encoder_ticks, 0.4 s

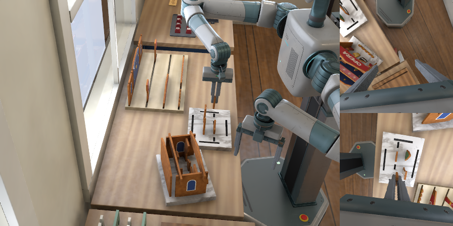R joints 93 19 -98 125 -91 84 29, 428 -21 153, 0 -1 -100, 97 -22 0, 7. L joints 98 84 -84 130 -80 100 -79, 399 447 257, 0 0 -100, -81 58 0, 128. Torso joints 722. Base. Camera 878 1407 1343, -13 -75 -65, -99 15 3
3105,2270,939,3473,1008,2998,2373,7,3167,3005,1092,3526,1133,3188,1149,128,722,0,0,2048

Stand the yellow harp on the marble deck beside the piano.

3026,2232,884,3444,902,2969,2397,0,3167,3005,1092,3527,1133,3188,1149,128,723,0,0,2048
